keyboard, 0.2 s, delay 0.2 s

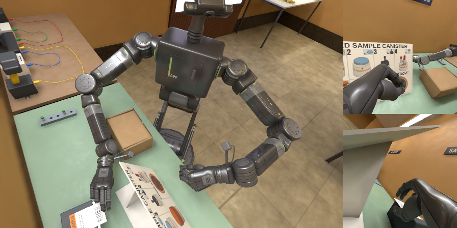R -139 761 169, 11 63 -77, 9 -77 -63, 24, tips 15 27 124, 23 66 125, 6 66 126, -10 40 66, -21 39 60. L 138 643 280, -42 71 57, 80 0 60, 0, tips 15 -42 124, 24 -51 126, 6 -50 125, -10 -41 60, -21 -40 55. Base. Camera 1648, 11 76 65, 99 -14 0

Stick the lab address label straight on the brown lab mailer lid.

R> a10 f1 s5 k5 x1
